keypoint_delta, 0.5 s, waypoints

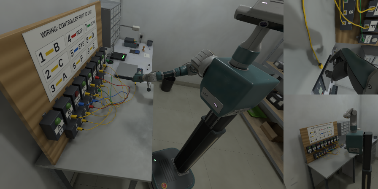R 57 728 1033, -8 68 73, -100 -1 -10, 16, tips 15 25 124, 15 69 125, 6 44 74, -10 40 66, -22 40 59. Base. Camera 1562, 10 65 76, 99 -15 0

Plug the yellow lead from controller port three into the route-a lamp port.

R492536516509500500509500503t500500501i500500500m500500500r500500500l500500500 B500500500
